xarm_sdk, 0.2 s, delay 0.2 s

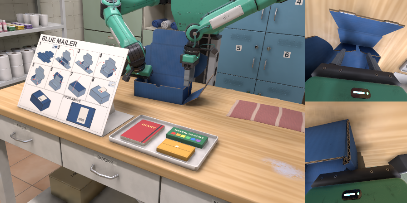R 565 -116 26, -54 -2 -84, 4 -100 0, 9. L 574 104 84, 3 0 -100, 100 3 3, 69. Base. Camera 1708 418 468, -85 -36 -39, -41 91 4
right.set_servo_cartesian([565.1, -116.2, 25.9, 179.7, 32.9, 1.9])
right.set_gripper_position(73)
left.set_servo_cartesian([574.4, 104.4, 84.3, 178.5, 0.2, 91.9])
left.set_gripper_position(530)
base.move(0.0, 0.0, 0.0)

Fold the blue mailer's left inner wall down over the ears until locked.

right.set_servo_cartesian([564.3, -115.3, 27.5, 179.6, 35.4, 2.2])
right.set_gripper_position(59)
left.set_servo_cartesian([573.1, 106.6, 71.8, 177.8, -0.1, 91.8])
left.set_gripper_position(545)
